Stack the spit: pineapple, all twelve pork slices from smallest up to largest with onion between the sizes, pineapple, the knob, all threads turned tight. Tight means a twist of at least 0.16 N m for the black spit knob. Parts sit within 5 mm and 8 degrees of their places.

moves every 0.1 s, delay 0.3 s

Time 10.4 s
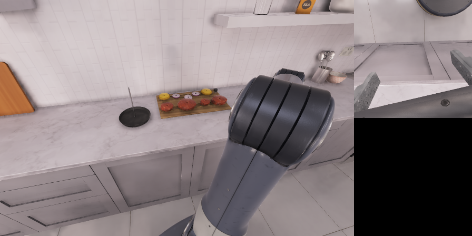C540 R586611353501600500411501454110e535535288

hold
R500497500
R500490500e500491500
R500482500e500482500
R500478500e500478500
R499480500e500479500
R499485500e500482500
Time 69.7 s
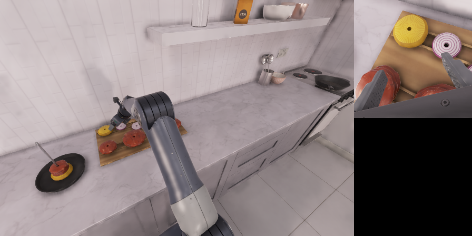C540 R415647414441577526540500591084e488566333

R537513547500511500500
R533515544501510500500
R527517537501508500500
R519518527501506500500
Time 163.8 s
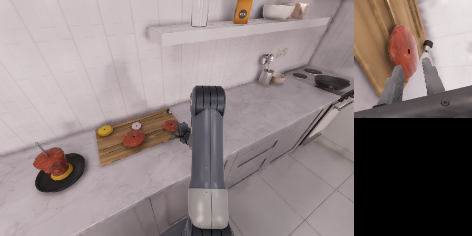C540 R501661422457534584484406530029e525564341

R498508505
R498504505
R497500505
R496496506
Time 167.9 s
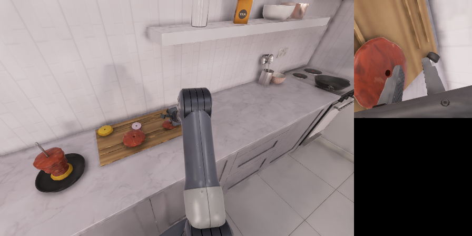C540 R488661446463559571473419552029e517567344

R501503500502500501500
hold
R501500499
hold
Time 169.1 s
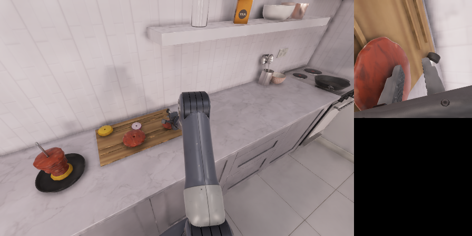C540 R488665447461550577477413544029e517572347

R502501496
R502501495
R502501495
R502501496
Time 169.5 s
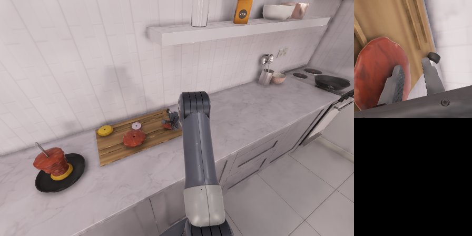C540 R488665447460550577477413544029e517572347

hold
hold
R502498498
R502494497
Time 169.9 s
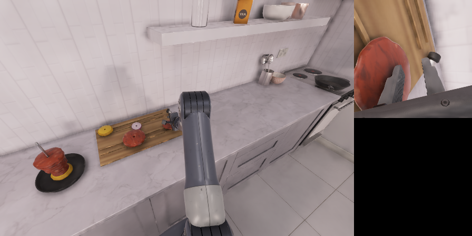C540 R488665446460549577477413544029e517572347

R505490492501500501500
R508487486503500502500
R512490477505500503500
R514493472507500503500
R515498470508500503500
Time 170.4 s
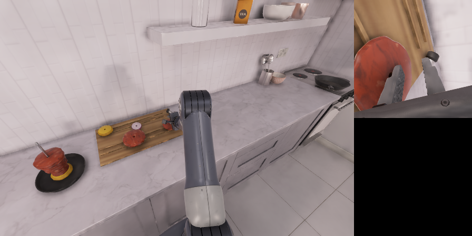C540 R489663444460549577478413544029e518570346

R515504472507500503500
R510508479505500503500
R506510488
R502513494
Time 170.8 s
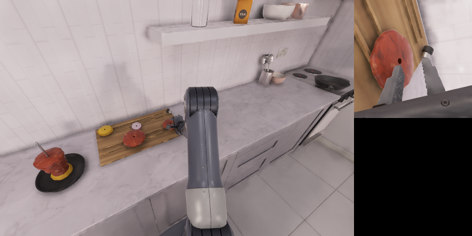C540 R495661433458540582482408535029e522565342

R500513498
R499511501
R499507502
R500503501
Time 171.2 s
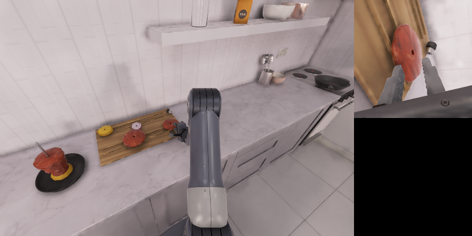C540 R498665427457535583484406531029e524568345

hold
hold
hold
R499499501501500500500
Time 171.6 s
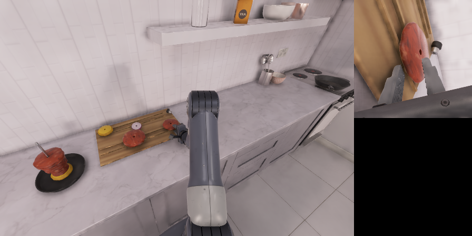C540 R498669428457535583484406531029e524571347

R498498503
R498496502501501501500
R499494501
R499494501
R499496502
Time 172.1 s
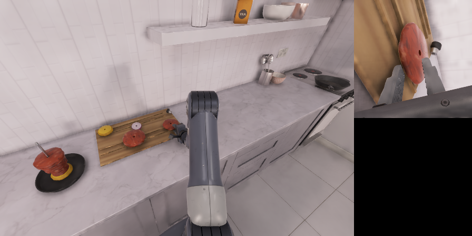C540 R497669429457534584484406531029e523571347

hold
R500500500
R501502498
R501504497
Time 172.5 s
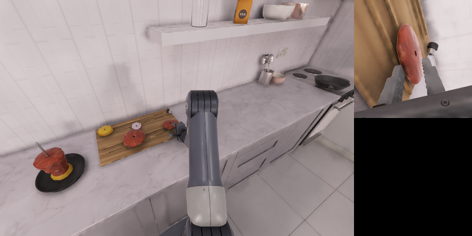C540 R497667430457534584485406530029e523570346

R501504497
R501503498
hold
hold
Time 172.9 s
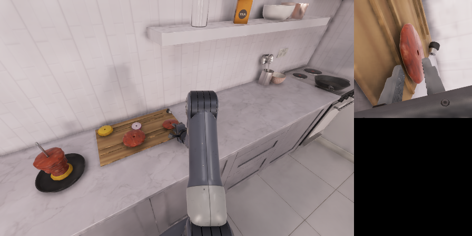C540 R497668429457534584485406530029e523571347

hold
R500499500
R499499501500499499500
R498500504
R497499506
R497497504
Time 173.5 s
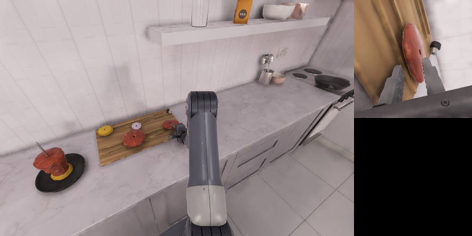C540 R497669429457534584485406530029e523572347

R499495501
R500494500
R500494501
R500495501
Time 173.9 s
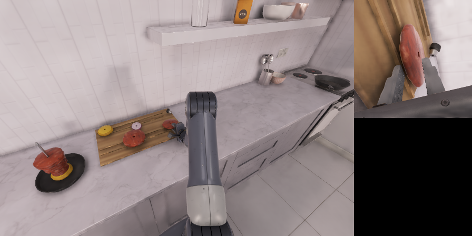C540 R496668431457534584484406530029e522572348

R500496501
R500497501
hold
hold
